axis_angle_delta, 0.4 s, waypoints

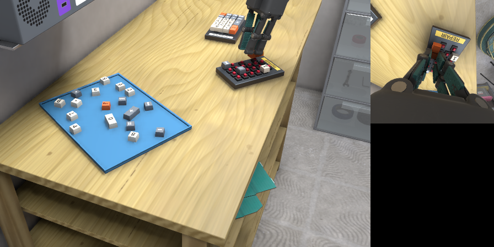R 619 -634 67, 20 17 -96, -65 76 0, 15. Camera 555 317 539, 19 -77 -61, -97 -25 1

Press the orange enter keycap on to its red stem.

position: 0.3 -0.1 -0.8; gripper: 0.5
